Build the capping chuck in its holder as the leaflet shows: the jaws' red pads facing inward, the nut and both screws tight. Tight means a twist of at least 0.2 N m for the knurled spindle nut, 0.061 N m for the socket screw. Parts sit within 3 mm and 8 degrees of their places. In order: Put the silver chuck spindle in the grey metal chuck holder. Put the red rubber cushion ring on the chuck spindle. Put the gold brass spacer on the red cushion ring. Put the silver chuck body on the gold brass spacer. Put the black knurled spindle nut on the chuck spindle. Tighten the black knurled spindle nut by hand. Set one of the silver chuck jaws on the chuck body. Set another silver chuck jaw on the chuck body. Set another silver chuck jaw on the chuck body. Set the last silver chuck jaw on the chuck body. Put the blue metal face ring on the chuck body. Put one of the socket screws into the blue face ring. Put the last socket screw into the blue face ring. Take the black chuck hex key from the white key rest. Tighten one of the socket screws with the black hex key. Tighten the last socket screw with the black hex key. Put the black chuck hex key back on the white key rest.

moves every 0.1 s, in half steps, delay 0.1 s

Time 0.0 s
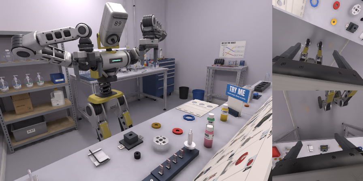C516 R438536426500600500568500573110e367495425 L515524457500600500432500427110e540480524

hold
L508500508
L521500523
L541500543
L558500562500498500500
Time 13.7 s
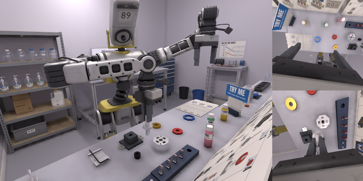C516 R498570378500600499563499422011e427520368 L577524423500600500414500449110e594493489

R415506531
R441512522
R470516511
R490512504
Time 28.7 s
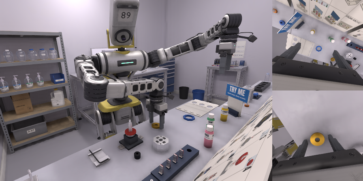C516 R518599416500600500553500415070e458536376 L600533419500600500433500426110e596498488

R500504500
hold
R500500500500500500460
R500500500500500500460
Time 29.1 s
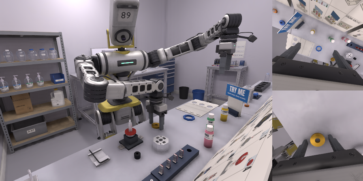C516 R518600416500600500553500415067e458536376 L600533419500600500433500426110e596498488

R500500500500500500460
R500500500500500500490
R500500500500500500490
R500500500500500500490
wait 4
R500492500
R498480498
R488462488
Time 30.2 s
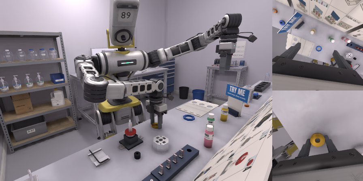C516 R518599416500600500553500415047e458535376 L600533419500600500433500426110e596498488

R475448475
R461436463
R452430454
R448426450
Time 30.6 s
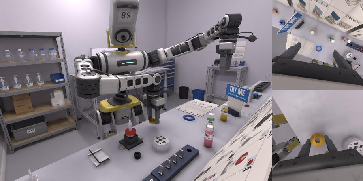C516 R512587410501600500553499415047e448528371 L600533419500600500433500426110e596498488

R446426450e431452482
R444432450
R442440448
R436458440
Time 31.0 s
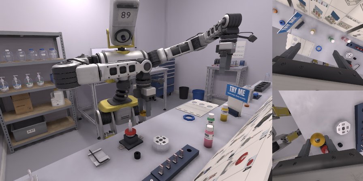C516 R501573400501600500553499415047e436521369 L600533419500600500433500426110e596498488

R432476436
R434492438
R440504444
R459512463500500502500
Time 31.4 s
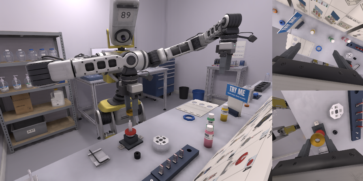C516 R485567385501600500553500415047e413519370 L600533419500600500433500426110e596498488

R481514481
R494510492
hold
R500502500
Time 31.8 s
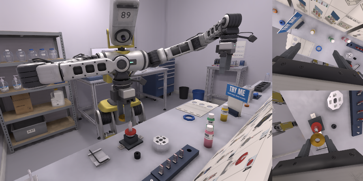C516 R481570381500600500553500415047e410520370 L600533419500600500433500426110e596498488

hold
hold
hold
R508500504
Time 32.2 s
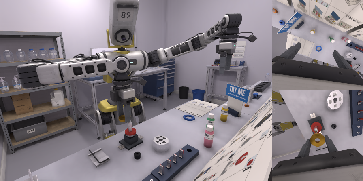C516 R481570381500600500553500415047e410520370 L600533419500600500433500426110e596498488

R516502509
R522506515
R523512517
R518518511
